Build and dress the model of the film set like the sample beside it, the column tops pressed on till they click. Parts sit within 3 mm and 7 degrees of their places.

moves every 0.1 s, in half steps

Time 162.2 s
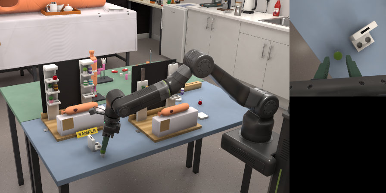C523 R460697566475597500495499600038e558602581

hold
R501498503
hold
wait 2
R500508500
R497520501
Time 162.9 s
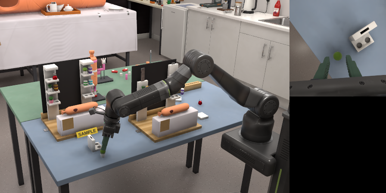C523 R459697566475597500495499600038e557603581

R496532500
R496538500
R497534501
R497524501
R499512502
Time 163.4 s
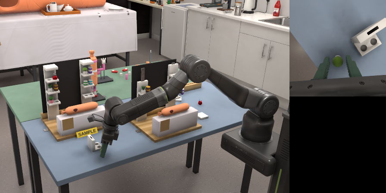C523 R458706566475597500495499600038e554608581

hold
hold
R502498501500500500481
hold
hold
hold
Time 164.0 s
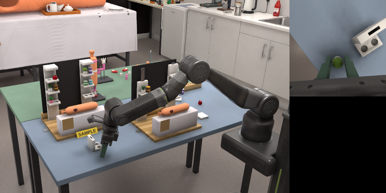C523 R458707566475597500495499600024e554608581

hold
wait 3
R502482501
R504462505
R517448518499504502500
R534448539500510500500
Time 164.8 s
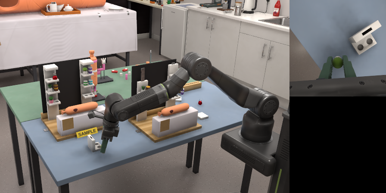C523 R459700568475597500496499600023e557604582

R548448558500518500500
R560450571500522500500
R565452578500522500500
R565454578501522498500
R565454578501524498500
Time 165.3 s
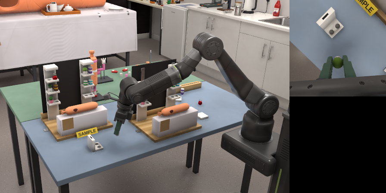C523 R474687586475597504515499599023e569585592

R565452578500524500500
R565452578500522500500
R566454576500522500500
R565454578501524498500
R565452578501524498500
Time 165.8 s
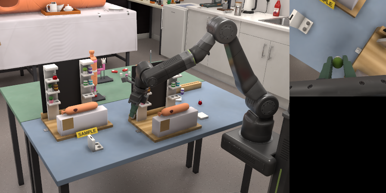C523 R489676605476597509534500594023e584570602

R565452578500522500500
R566452576500522500500
R566454576500524500500
R566454576500524500500
R565454578501522498500
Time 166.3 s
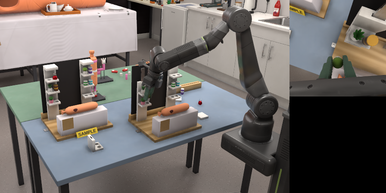C523 R508663628479597514555500583023e600560611

R565452578501522498500
R566452576500524500500
R566452576500524500500
R566454576500522500500
R565454578500522500500
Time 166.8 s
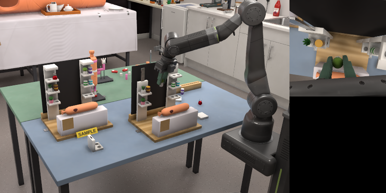C523 R525650649482597517571501570023e616555617

R565454578503524499500
R563456573503522499500
R554464561500518500500
R541476547500514500500
R525498529501510498500
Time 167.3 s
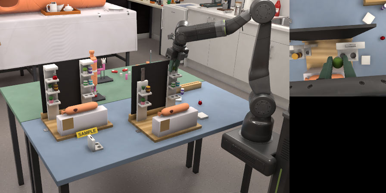C523 R540640667485597520583501556023e627553619

R513516514
R504516505
hold
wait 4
R501500498
hold
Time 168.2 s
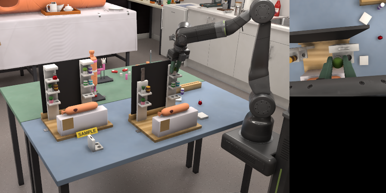C523 R541643668487597521584500554023e627553619

hold
hold
R502502501
R502506501
R502508501
R502508501
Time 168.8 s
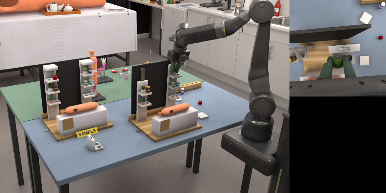C523 R541644668487597521584500555023e626553619

R502508501
R502508501
R503510499
hold
hold
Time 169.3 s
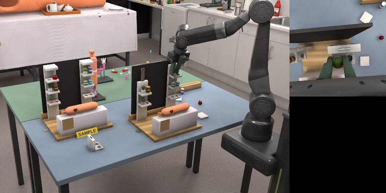C523 R541645668486597521584500555023e626553619

R502500501500500500500
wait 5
R500500500500500500510
R500500500500500500505
hold
hold
R503498499
R506486494
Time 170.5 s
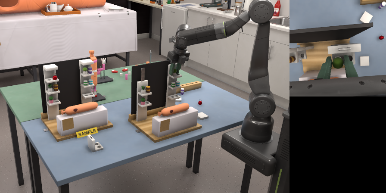C523 R541645668486597521584500554028e626553619

R510470490
R513454489500502500500
R513442493500506500500
R507438520504514502500
R499438552505524503500
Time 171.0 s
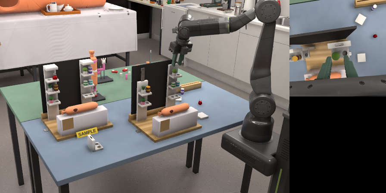C523 R543633668487596523587500550028e632552618

R497448580508526502500
R501462596508524502507
R507484604508518502500
R514506605508512502500
R519528599508504502500
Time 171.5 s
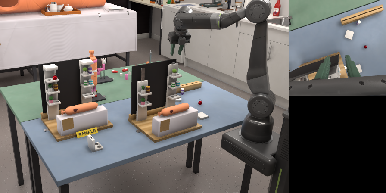C523 R544627695490594532595499532035e624553623

R523544592506496501500
R525556584504490502500
R526564578504488502500
R527570572504486502500
R527574567504484502500
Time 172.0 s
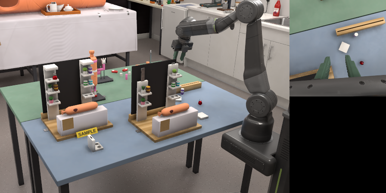C523 R551643717485593533591499542035e618556633

R529578564504482502500
R529580559502480501500
R529580556502478501500
R528582554502478501500
R529584552502478501500
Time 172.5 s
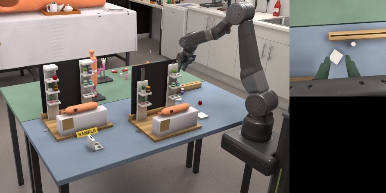C523 R558666733478593531581500559035e612561647

R528584549502478501500
R529584547502478501500
R530586546500476500500
R529584543500476500500
R526580541502478501500
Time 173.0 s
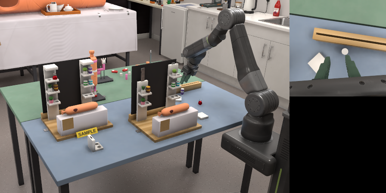C523 R565689746472592525567500575035e607571665

R521562532502482501500
R515544522500488500500
R509520509500494500500
hold
R501498498
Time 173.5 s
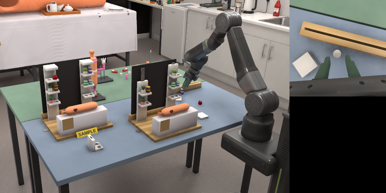C523 R568697750469592523561500580035e606577674

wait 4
R499496497
hold
hold
hold
R497508501
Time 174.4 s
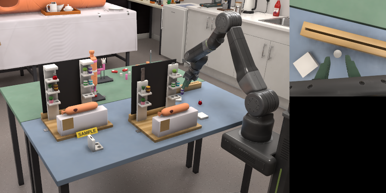C523 R568697750470592523561500579035e606577674

R496520503
R494532503
R493536505
R493530505
R496522503
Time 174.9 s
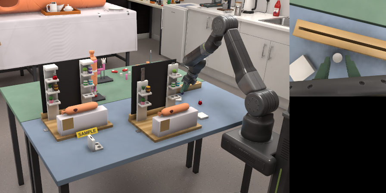C523 R566705752470592523561500579035e603582678

R500510500
R501504498
R501500498
R501498498500498500482
R501498498
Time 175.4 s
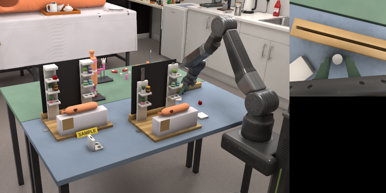C523 R565707752469592523560500580035e602583679

hold
R500500500
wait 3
R501500498500500500496
hold
hold
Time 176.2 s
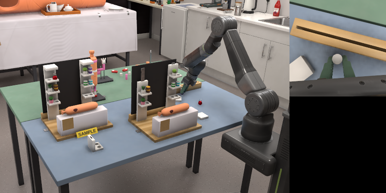C523 R565707752469592523560500580021e602583679

R501482498
R500464496
R501446482
R501438464500496500500
R500434441500494500500
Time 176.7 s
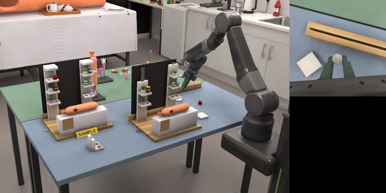C523 R566695747469592523559500581021e605576673

R500434425500492500500
R497432417500490500500
R497432417500488500500
R495434418500488500500
R495434418498490499500
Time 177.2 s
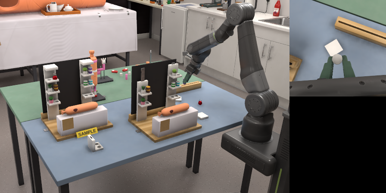C523 R565677725467592520551499586021e613562652

R493434417498490499500
R489434415500488500500
R487434415500488500500
R486436417500488500500
R483438418500486500500
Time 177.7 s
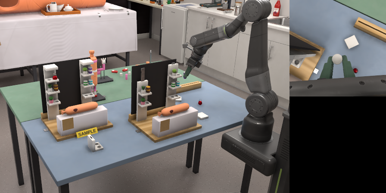C523 R562661705466592517543499590021e625554632

R479438416498486499500
R473438415497486501500
R469442418499484502500
R467444418500484500500
R462448423500484500500
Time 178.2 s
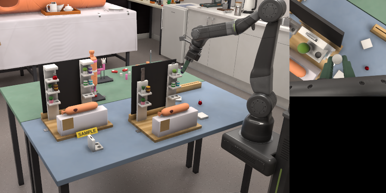C523 R554644680464593512529499596021e637551618

R463460437499484502500
R469478452499488502500
R481500472
R491516488500496500500
R499516497
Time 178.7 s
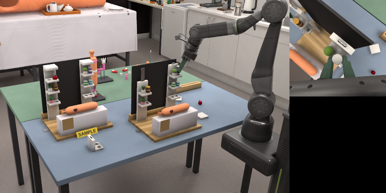C523 R548642671463592509521499598021e639551617

hold
hold
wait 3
R499500502
hold
R501500503
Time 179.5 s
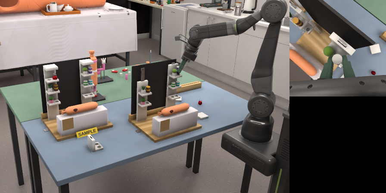C523 R548643671463592509521499598021e639551617

R502500501
hold
hold
R502502501
R502504501498500499500
R503506499
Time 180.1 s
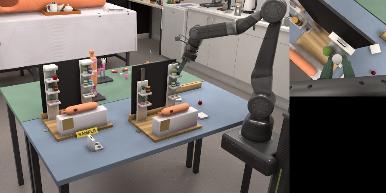C523 R548643672463593508521499598021e638551617

R502506501498500499500
R502506501
R500506500
R501506498
R500508500
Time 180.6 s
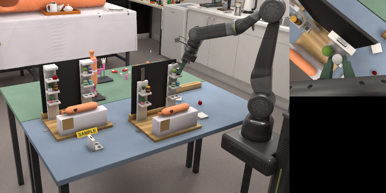C523 R548645672463593508521500598021e637551618

R502506501
hold
R500500500
hold
hold
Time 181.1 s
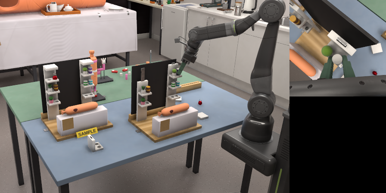C523 R548646672463593508521500598021e637551618

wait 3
R503500499500500500510
R503500499500500500506
hold
hold
R504494500
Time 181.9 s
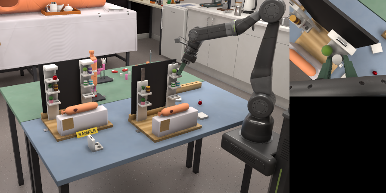C523 R548646672463593508521500598027e637551618

R513478498
R520466493
R524464486
R522478471500498500500
R513506450500496500500
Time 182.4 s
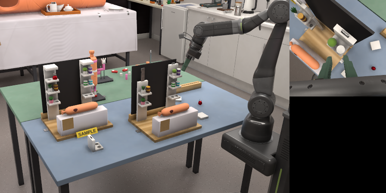C523 R553639667463593508520500598027e645551614

R501534430500492500500
R487548418500490500500
R474552413499488502500
R461552413497486501500
R449550418499484502540
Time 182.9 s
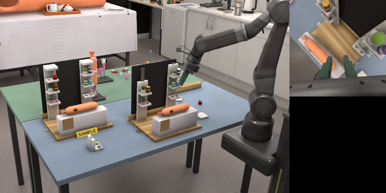C523 R548651647463593504511500599027e645551614

R440546422499484502540
R435546426499484502540
R428544432499484502540
R421540435499484502538
R417538439498484504500
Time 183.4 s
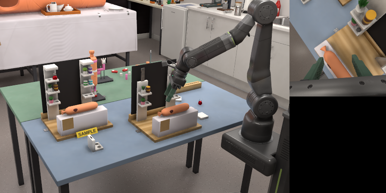C523 R528664626461592498495500600067e625553614

R416538441498482504500
R414536445498482504500
R410534447498484504500
R409532449498484504500
R410532452501484503500
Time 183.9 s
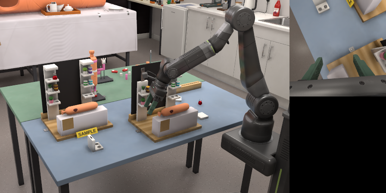C523 R504674611460591491479500598073e601560609

R409530453500484504500
R409530453498482504500
R408528455498482504500
R407528457498484504500
R406526459498484504500
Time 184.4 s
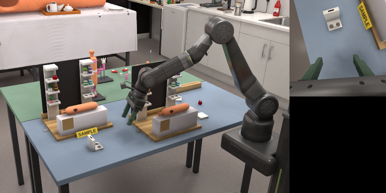C523 R482681599460591485466500594073e580572604

R405526460498484504500
R405526460500484504500
R405524460500484504500
R409524462498484504500
R421520466499486502500
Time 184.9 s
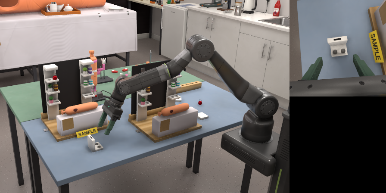C523 R454690587461589478451500587073e561591600

R443514476499490502500
R466508484499494502500
R485502494
hold
R502496501499500502500
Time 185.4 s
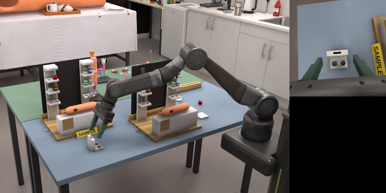C523 R447691584462589476447500585073e554600598

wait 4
R503496499
hold
hold
R503498499
hold
hold
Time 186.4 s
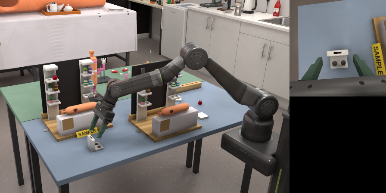C523 R447691584461589476447500585073e555599598

R500508500
R497520496
R494534494
R490542493
R490546493
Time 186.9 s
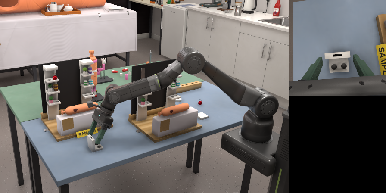C523 R445699583461589476447500585073e552604597

R490542493
R491534495
R493528496
R496516498
R501506498
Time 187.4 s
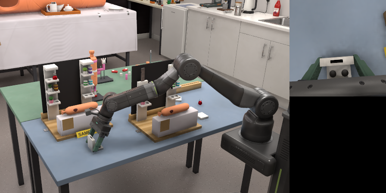C523 R443707582461589476447500585073e548611596

hold
R503496499500500500479
hold
R500498500
hold
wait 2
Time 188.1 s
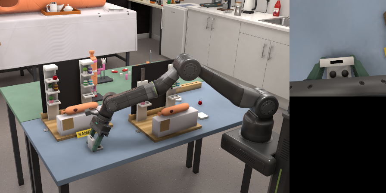C523 R443707581462589476447500585057e548611596

hold
R502498501500500500492
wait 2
R503480499
R504462500500502500500
R513444509502508501500
R528436520500516500500
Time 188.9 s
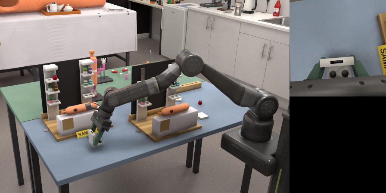C523 R444699583460589478451500587057e551607596

R545428534500528500500
R559430546500538500500
R566432551500544500500
R568432555500546500500
R567430557500546500500
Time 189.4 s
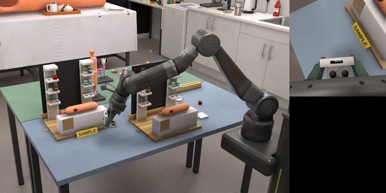C523 R459682594455589491482501598057e566585599

R567430557501544498500
R566430558501544498500
R563430559502546501500
R565430560502546501500
R563430561501544498500
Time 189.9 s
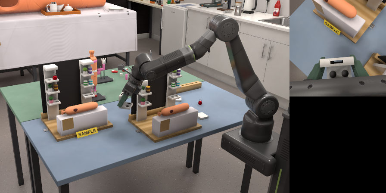C523 R478662611456589512527500596057e584569603

R562428563501544498500
R559428564500544500500
R558428565500542500500
R556428569500542500500
R552428571501542498500
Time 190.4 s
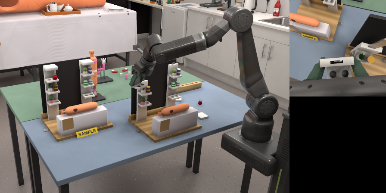C523 R493643629464589528562501578057e599561609

R546428570501540498500
R537430575500536500500
R530434575500532500500
R518448567500526500500
R509464550500518500500
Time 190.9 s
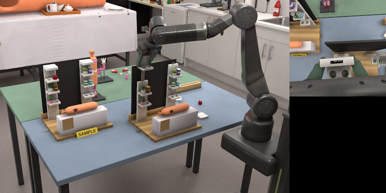C523 R500627646473589537581501558057e605558613

R503492531500510500500
R503512515
R502514505
hold
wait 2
R503500499
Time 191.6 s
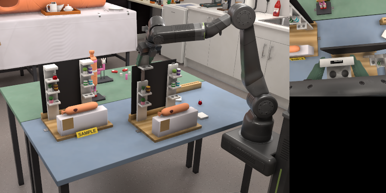C523 R500628651475589538584500554057e604559615

R502504501
R500506500498500499500
R500506500
R502506501
R504506502
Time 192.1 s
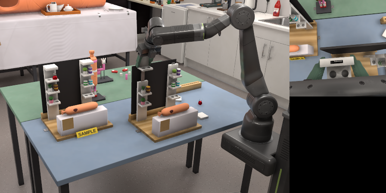C523 R500630651476590537584500554057e603559615

R502506501
R503506499
R503504499
hold
hold
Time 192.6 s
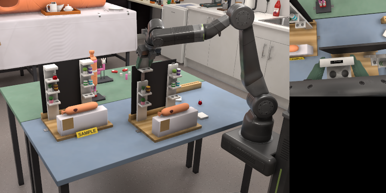C523 R500631651475590537584500554057e603559615

R503518499
R503538499
R503560499
R503566499
R504554502
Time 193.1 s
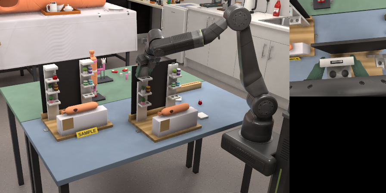C523 R500644651476589537584500554057e600560615

R502532501
R503514499
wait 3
R502498501500500500500
hold
hold
